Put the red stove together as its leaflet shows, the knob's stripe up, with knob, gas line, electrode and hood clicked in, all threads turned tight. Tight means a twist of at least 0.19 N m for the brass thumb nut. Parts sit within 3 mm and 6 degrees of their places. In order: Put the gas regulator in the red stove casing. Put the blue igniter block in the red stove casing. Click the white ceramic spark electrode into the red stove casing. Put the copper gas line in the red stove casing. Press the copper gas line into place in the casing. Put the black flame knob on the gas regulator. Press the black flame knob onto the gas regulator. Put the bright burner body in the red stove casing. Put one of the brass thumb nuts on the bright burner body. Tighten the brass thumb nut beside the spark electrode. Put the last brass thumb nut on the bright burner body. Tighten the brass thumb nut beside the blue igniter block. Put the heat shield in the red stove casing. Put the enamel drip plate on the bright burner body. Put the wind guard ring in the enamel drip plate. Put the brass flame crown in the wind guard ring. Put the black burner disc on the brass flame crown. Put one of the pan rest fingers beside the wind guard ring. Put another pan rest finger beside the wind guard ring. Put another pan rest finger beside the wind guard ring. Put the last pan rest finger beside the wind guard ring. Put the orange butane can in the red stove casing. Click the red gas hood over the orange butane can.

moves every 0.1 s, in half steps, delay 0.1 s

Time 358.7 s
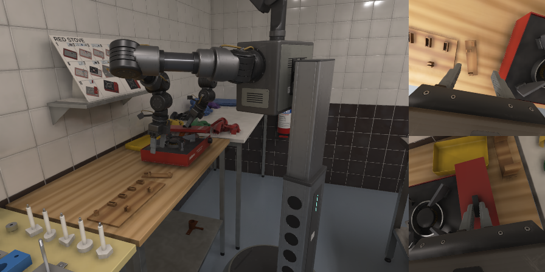C519 R472604609446582519534500594013e538514641 L446605513484599506534500594069e438508459

R494498502
R494498502
R500500500
R502500499
hold
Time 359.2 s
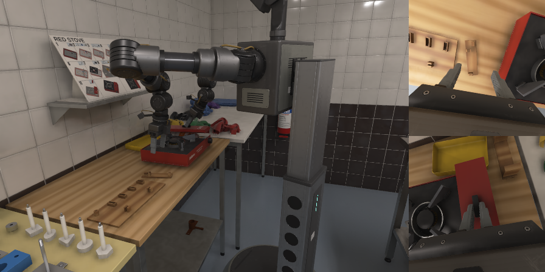C519 R472604609446582519534500594013e538515641 L446605513484598506534500594069e438508459

hold
hold
hold
hold
R502502501501500502500
R504506501501500504500
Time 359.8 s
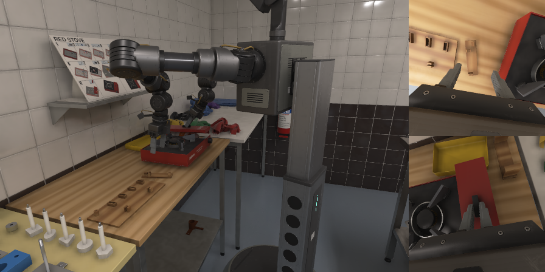C519 R472604609446582519534500594013e538515641 L446605513484599506534500594069e438508459

R504508501504500505500
R502508501504500505500
R502508499
R502510499
R500510500
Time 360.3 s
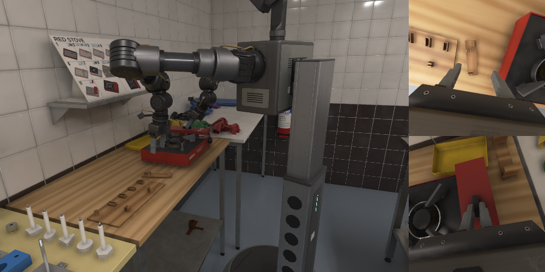C519 R472606609443580521534500594013e538517641 L446605513484599506534500594069e438508459

R500512500
R502510499
R502512499
R502510499
R502512499
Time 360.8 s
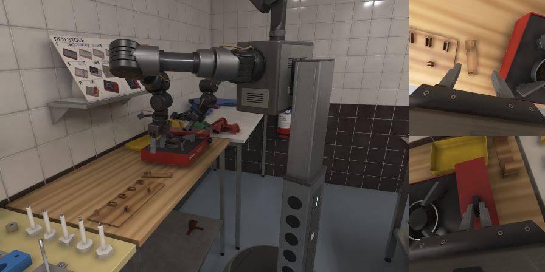C519 R472609609443580521534500594013e538519641 L446605513484599506534500594069e438508459

R502512499
R502512499
hold
R502512499
hold
R502514501
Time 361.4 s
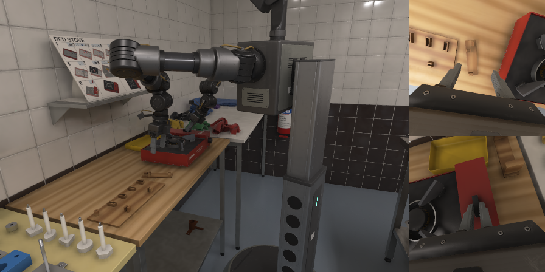C519 R472610609443579521534500594013e538521641 L446604513484598506534500594069e438508459

R502516501
R502518501
R502520499
R502522499
R502524501
R502526501
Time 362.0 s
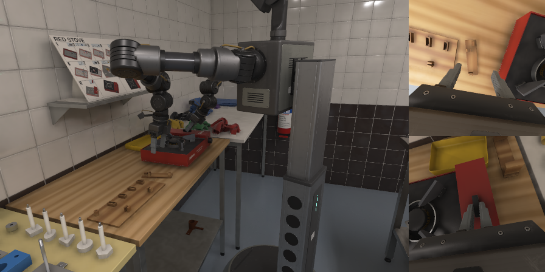C519 R472610609442579521534500594013e538521641 L446604513484598506534500594069e438508459

R502528501
R502528499
R502530499
R502532499
R499502502499500498500
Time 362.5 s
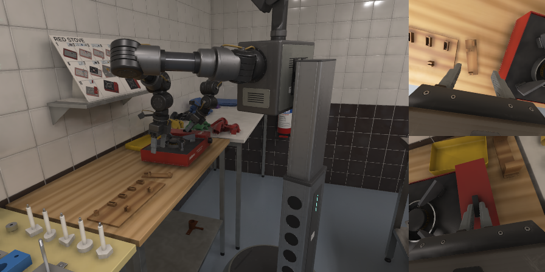C519 R472611609441578522534500594014e538522641 L446604513484598506534500594069e438508459

R498502501499500496500
hold
hold
hold
hold
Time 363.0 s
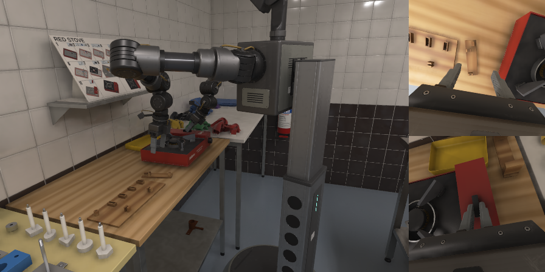C519 R472611609442579522534500594013e538522641 L446604513484598506534500594069e438508459

R500502500497498497527
hold
hold
hold
hold
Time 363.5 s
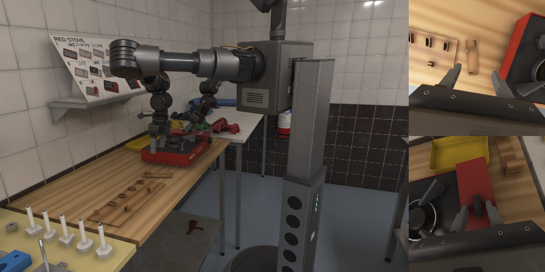C519 R472611608443580520533500594040e538521641 L446604513484598506534500594069e438508459

hold
R504494501
R512472499
R521446494
R537422492
R551414488
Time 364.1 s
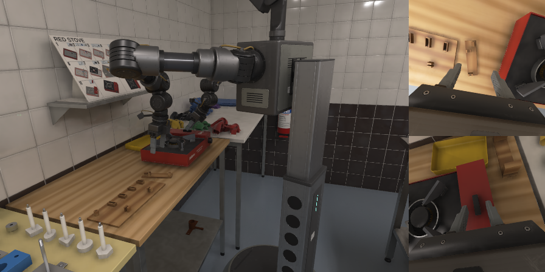C519 R475604608443580520533500594040e539514643 L446605513484599506534500594069e438508459

R558416491e506420498
R556426491e507424496
R548438493
R538454494
R522474498
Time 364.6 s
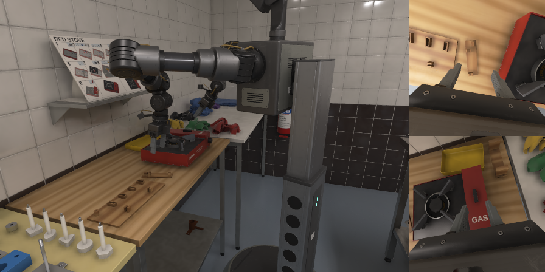C519 R488586606443579520533501594040e542498643 L446604513484599506534500594069e438508459

hold
hold
hold
hold
hold
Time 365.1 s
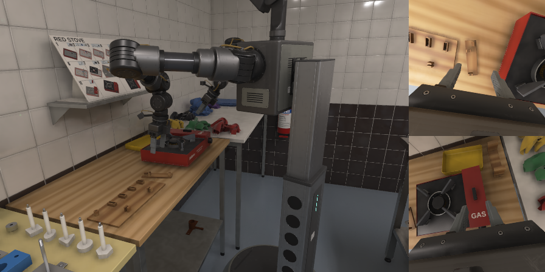C519 R490584606443580520534500594040e542497643 L446605513484599506534500594069e438508459

R501498498
hold
hold
hold
hold
hold
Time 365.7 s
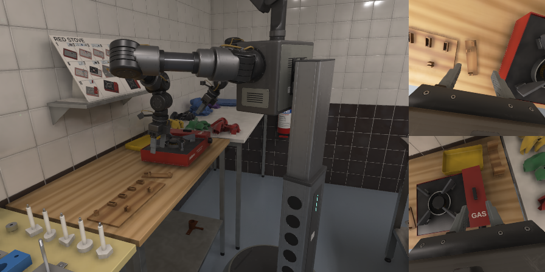C519 R490583606443580520534500594040e542497642 L446605513484599506534500594069e438508459

hold
hold
hold
hold
hold
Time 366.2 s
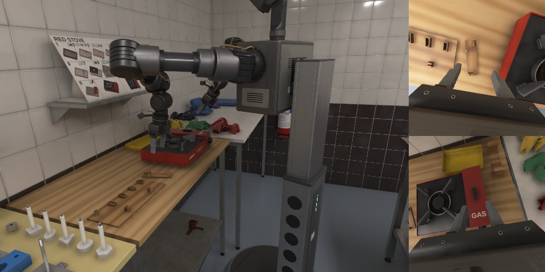C519 R490583606443580520534500594040e542497642 L446605513484599506534500594069e438508459

done
